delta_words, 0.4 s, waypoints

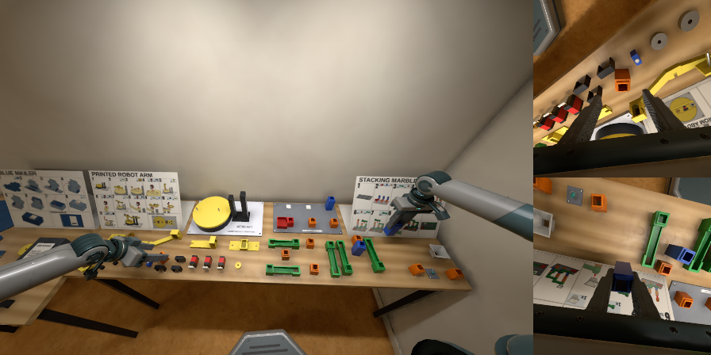R 545 671 408, 1 100 0, -100 1 -4, 31. L -452 732 321, 20 91 37, -87 0 49, 77. Base. Camera 814, 0 69 73, 100 0 0

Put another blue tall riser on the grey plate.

R left 186 down 2 away 41 cw 2 close 10 L right 0 tipaway 0 B500500500
